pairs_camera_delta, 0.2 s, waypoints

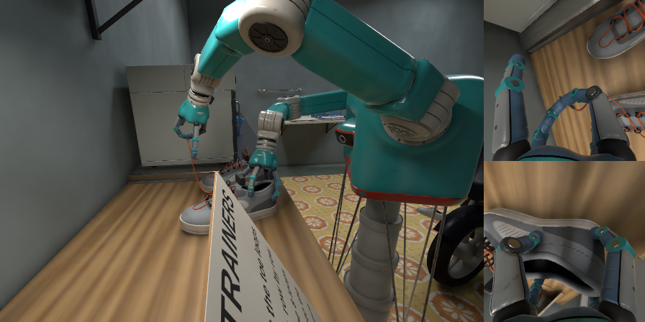R 48 95 690, -18 98 -7, 90 14 -42, 83, tips 0 -50 123, 56 0 123, 0 47 123, -56 0 123. L -166 -70 712, -37 73 58, 85 1 53, 0, tips 0 5 112, 77 0 122, 0 -6 112, -78 0 121. Base. Camera 364, -3 -95 -30

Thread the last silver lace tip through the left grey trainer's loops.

R: position x=+0 y=+1 z=+0 rotation rx=-0.4 ry=+0.0 rz=-0.2 grip=-15 thumb thumb_x=+1 thumb_y=+29 thumb_z=-6 index index_x=-50 index_y=+2 index_z=-14 middle middle_x=+10 middle_y=-46 middle_z=-16 ring ring_x=+35 ring_y=+2 ring_z=-4 | L: position x=-16 y=+37 z=-13 rotation rx=-4.2 ry=+1.8 rz=-4.3 thumb thumb_x=+0 thumb_y=-9 thumb_z=-7 index index_x=+0 index_y=+0 index_z=+0 middle middle_x=+0 middle_y=+14 middle_z=-12 ring ring_x=+0 ring_y=+0 ring_z=+0 | base forward=+0 left=+0 turn_left=+0.0
